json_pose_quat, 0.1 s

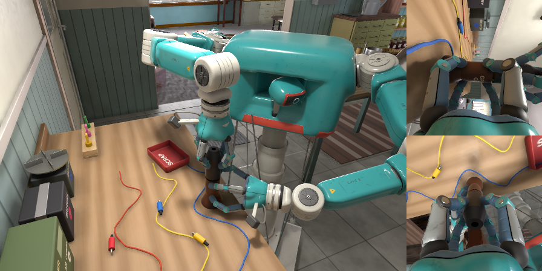R 521 -63 135, 1 0 -100, -96 26 -1, 30, tips 0 -21 121, 22 0 122, 0 23 122, -21 0 122. L 521 -54 55, 11 -99 -7, 71 3 70, 44, tips 0 29 122, 28 0 123, 0 -28 123, -32 0 122. Base. Camera 991 122 521, -77 -35 -53, -42 91 1
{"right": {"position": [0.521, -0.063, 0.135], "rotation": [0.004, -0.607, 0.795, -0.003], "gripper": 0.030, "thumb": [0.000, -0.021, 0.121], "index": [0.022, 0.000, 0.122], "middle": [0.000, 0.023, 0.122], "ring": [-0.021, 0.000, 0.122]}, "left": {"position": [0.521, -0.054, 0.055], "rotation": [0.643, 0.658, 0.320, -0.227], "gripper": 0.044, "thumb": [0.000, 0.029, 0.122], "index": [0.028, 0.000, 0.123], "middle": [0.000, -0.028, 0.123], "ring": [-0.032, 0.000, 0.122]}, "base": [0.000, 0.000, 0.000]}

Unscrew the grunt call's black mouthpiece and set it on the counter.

{"right": {"position": [0.521, -0.063, 0.137], "rotation": [0.004, -0.781, 0.624, -0.002], "gripper": 0.015, "thumb": [0.000, -0.001, 0.110], "index": [-0.011, 0.001, 0.100], "middle": [0.000, -0.010, 0.100], "ring": [0.011, 0.001, 0.101]}, "left": {"position": [0.521, -0.054, 0.054], "rotation": [0.641, 0.659, 0.322, -0.228], "gripper": 0.029, "thumb": [0.001, -0.001, 0.105], "index": [-0.016, -0.008, 0.091], "middle": [0.006, 0.018, 0.086], "ring": [0.011, -0.009, 0.092]}}
